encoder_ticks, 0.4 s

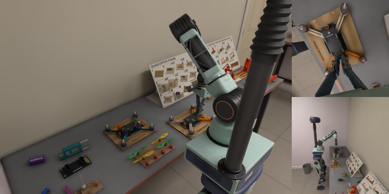R joints 0 49 -48 121 62 40 7, 344 -260 64, 0 0 -100, 99 -14 0, 8. Torso joints 430. Base. Camera -277 664 833, 66 -54 -53, -64 -77 -1
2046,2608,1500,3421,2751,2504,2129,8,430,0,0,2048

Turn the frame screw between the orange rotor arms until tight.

2068,2587,1532,3417,2710,2483,1950,13,428,0,0,2048
